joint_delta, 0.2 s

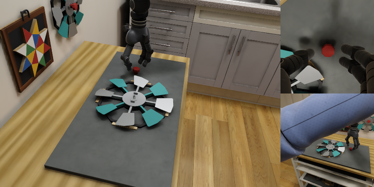R joints 15 115 -37 108 -64 16 -99, 437 -804 67, -1 -1 -100, -94 -33 1, 54, tips 0 -38 176, 15 38 178, -15 38 178. Torso joints 576. Base. Camera 804 35 609, -34 -72 -61, -92 38 7

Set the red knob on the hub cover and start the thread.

R499493493500507491501493t500503500i500497500m500497500 B500500500
